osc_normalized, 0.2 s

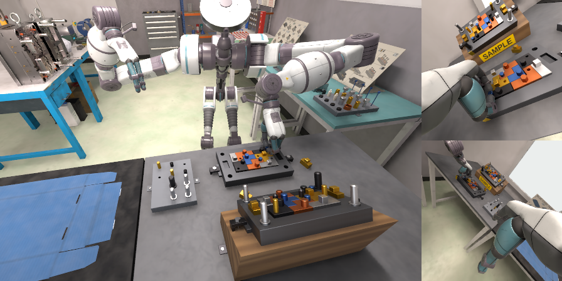R 480 -396 248, 1 0 -100, 83 56 1, 119, tips 21 -14 152, 30 130 154, 6 130 155. L 699 162 44, 3 0 -100, -96 -28 -3, 0, tips 24 -42 133, 27 -72 135, 8 -54 81. Base. Camera 1270 -65 573, -77 -1 -64, 0 100 -1

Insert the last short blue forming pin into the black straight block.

[0.000, 0.000, 0.000, 0.000, 0.000, 0.000, -1.00, 0.000, 0.000, 0.000, 0.000, 0.000, 0.000, 0.000, 0.000, 0.000, 0.001, 0.000, -0.012, 0.000, 0.000, 0.000, 1.00, 0.000, 0.000, 0.000, 0.000, 0.000, 0.000, 0.000, 0.000, 0.000, 0.000, 0.000, 0.000]
